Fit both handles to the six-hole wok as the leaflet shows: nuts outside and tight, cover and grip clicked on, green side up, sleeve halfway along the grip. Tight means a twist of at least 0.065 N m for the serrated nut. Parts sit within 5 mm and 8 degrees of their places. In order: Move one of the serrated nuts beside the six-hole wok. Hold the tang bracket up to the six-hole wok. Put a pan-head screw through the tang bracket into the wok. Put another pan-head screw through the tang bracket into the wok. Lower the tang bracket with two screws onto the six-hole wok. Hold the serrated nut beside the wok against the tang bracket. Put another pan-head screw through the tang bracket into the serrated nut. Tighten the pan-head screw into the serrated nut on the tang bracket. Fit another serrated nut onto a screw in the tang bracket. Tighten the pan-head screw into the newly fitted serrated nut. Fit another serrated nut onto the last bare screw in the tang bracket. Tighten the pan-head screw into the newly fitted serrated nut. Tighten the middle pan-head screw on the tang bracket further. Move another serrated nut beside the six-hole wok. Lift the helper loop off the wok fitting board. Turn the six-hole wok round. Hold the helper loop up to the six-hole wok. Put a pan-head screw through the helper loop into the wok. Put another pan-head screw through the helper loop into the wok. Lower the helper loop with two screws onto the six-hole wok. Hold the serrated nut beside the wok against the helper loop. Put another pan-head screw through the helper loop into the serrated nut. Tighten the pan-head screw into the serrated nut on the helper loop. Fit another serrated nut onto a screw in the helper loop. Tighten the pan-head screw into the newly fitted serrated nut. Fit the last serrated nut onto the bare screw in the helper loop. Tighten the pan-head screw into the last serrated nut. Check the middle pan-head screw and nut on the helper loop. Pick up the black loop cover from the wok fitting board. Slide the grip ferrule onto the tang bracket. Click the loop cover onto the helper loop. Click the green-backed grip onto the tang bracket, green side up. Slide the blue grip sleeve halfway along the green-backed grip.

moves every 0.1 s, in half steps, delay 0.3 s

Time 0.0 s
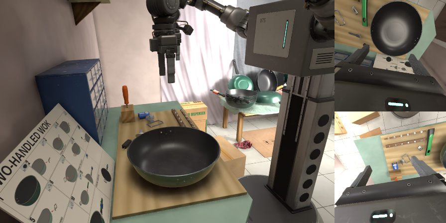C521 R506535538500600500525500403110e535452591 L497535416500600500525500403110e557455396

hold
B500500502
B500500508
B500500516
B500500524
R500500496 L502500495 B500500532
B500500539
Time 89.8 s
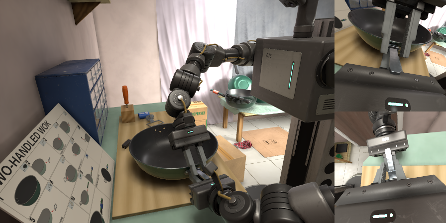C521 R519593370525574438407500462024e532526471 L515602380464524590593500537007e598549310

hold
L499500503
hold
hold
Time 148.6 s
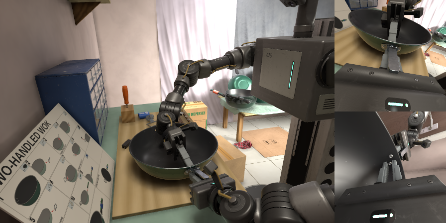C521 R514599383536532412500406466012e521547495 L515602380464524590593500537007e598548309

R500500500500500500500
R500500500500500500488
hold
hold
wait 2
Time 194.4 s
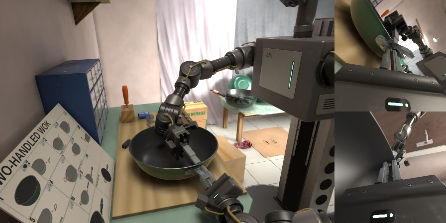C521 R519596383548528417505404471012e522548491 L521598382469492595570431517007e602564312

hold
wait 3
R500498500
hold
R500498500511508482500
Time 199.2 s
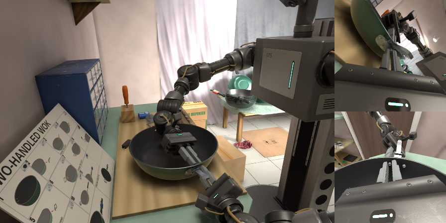C521 R518596384547528416423466445012e521552496 L521598382469492595570431517007e602564312

R500498500448470588500
R503500497466480555500
R504502494486492522500
hold
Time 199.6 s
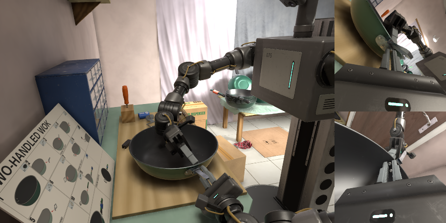C521 R518596384547528416478412458012e521549494 L521598382469492595570431517007e602564312

R501500497500500500500
R502500499500500500488
hold
hold
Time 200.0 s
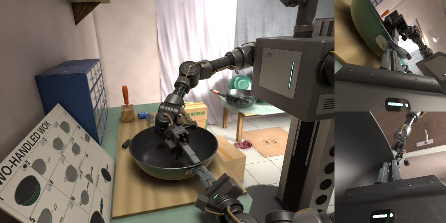C521 R519596383547528417505405471012e522548492 L521598382469492595570431517007e602564312

hold
R501498497504502494500
R501498497522514461500
R501498497542526428500
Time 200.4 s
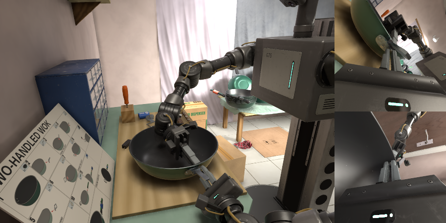C521 R519597383547528417505405471007e522548492 L521598382469492595570431517007e602564312

R502498499552532408500
R502498499555532404500
R502498499555532404500
R501498497557534403500
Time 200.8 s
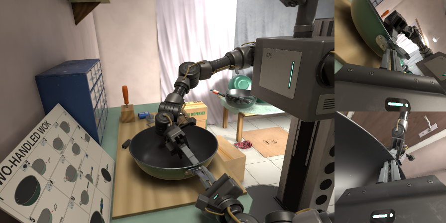C521 R519597383547529417471416455007e522549493 L521598382469492595570431517007e602564312

R501496497557534403500
R501496497555534404500
R501496497553534405500
R501496497555534404500
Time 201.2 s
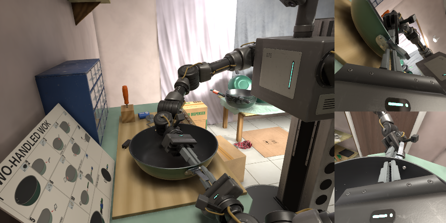C521 R519597383547529417420474445007e522552495 L521598382469492595570431517007e602564312

R501496497556534401500
R501496497555534404500
R501498497555534404500
R501498497555534404500
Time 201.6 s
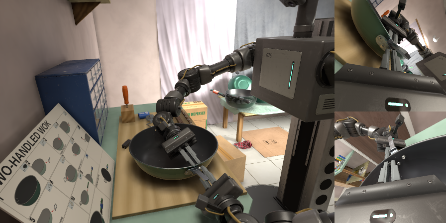C521 R519597383547529417415539465007e522556496 L521598382469492595570431517007e602564312

R501498497555534404500
R501498497551530410500
R501498497534520440500
hold
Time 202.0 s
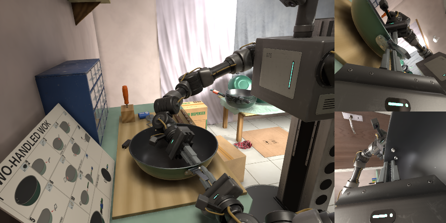C521 R519597383547529417466593513007e524560495 L521598382469492595570431517007e602564312

hold
hold
R501498497499500498510
R501498497499500498505
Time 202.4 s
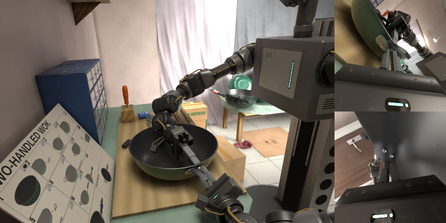C521 R519597383547529417501594533007e525561492 L521598382469492595570431517007e602564312

hold
hold
hold
hold
R499498503
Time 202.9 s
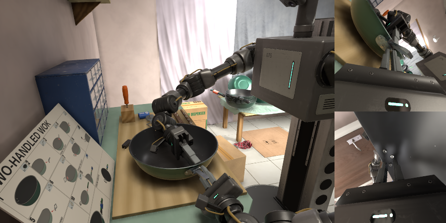C521 R519596383548528417501594533017e525561492 L521598382469492595570431517007e602564312

R496496506
R497498508490494520500
R498498505468482555500
R499500503452472582500
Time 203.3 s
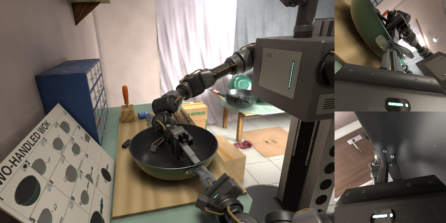C521 R519596383548528417501594533012e525561492 L521598382469492595570431517007e602564312

R500500500444468592500
R501500502443468595500
R499498503444468594500
R501500502444468594500
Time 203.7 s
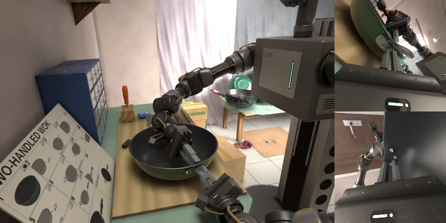C521 R518596384547529417459591508012e524560495 L521598382469492595570431517007e602564312

R500498500444468594500
R500500500445470591500
R500498500444468594500
R503500501444468594500
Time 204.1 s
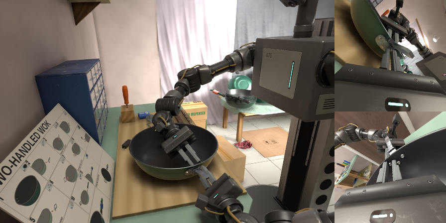C521 R518596384547528417415541466012e522556497 L521598382469492595570431517007e602564312

R500500500446468593500
R500500500444468594500
R500500500444468594500
R501500502444468594500
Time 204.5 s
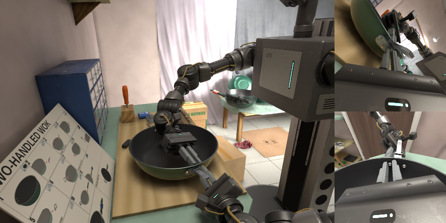C521 R518596384547528416423467445012e521552496 L521598382469492595570431517007e602564312

R501500502446468593500
R502500499457474573500
R502500495476486538500
R504502494
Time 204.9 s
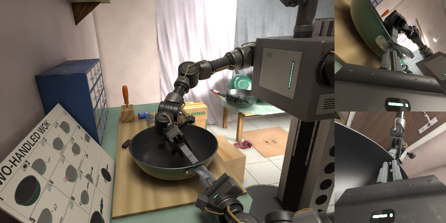C521 R518596384547528416470416455012e521549494 L521598382469492595570431517007e602564312

R503500497500500500500
hold
hold
hold
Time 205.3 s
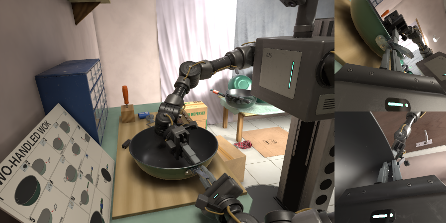C521 R519596383548528417505404471012e522548492 L521598382469492595570431517007e602564312

R500500500500500500488
hold
hold
hold
hold
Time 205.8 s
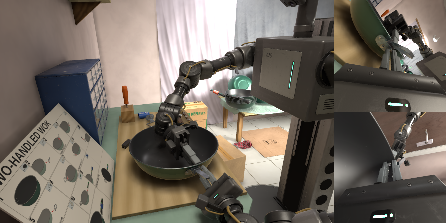C521 R519596383547528417505405471012e522548492 L521598382469492595570431517007e602564312

hold
R500498500510508480500
R500498500531520444500
R500498500547528416500
R501498502554532407500
